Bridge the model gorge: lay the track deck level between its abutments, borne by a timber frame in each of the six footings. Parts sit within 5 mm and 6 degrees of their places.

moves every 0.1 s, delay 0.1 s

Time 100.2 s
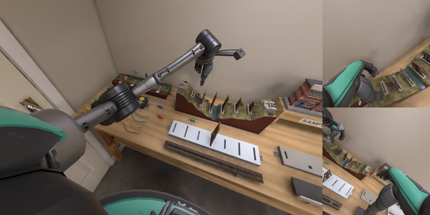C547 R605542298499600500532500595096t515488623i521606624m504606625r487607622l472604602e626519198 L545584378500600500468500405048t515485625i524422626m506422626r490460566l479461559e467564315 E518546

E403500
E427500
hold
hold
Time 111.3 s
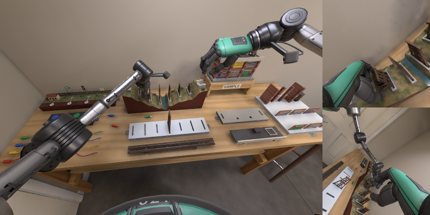C547 R547558351465591523406466492018t515531624i524564625m506563625r490540566l479539559e623540271 L482612386487599499508500400034t515487624i515420626m506457574r490460566l479461559e442569291 E494546

L500509500
L500508500
L500506499
L500504499
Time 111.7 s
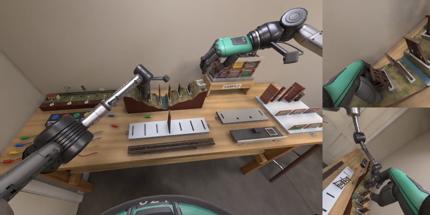C547 R547558351465591523406466492018t515531624i524564625m506563625r490540566l479539559e623540271 L482616386487599499508500400034t515487624i515420626m506457574r490460566l479461559e443570291 E494546

hold
hold
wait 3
L501501500499500498500t499500500
L503501500499500497500
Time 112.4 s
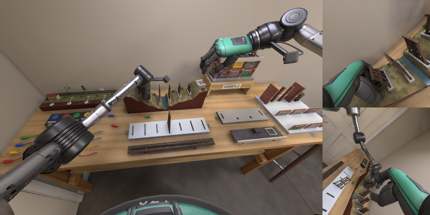C547 R547558351465591523406465492018t515531624i524564625m506563625r490540566l479539559e623540272 L483617386487599499508500400033t516487624i515420626m506457574r490460566l479461559e443571291 E494546

hold
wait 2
Lt500494500i500506500
Lt500489500i500511500
Lt500496500i500504500
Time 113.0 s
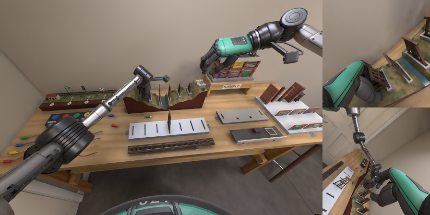C547 R547558351465591523406466492018t515531624i524564625m506563625r490540566l479539559e623540272 L484617386490599498508499400032t515486624i515421626m506457574r490460566l479461559e443571290 E494546

Li500501500
Lt500497500i500503500
hold
Lt500495500
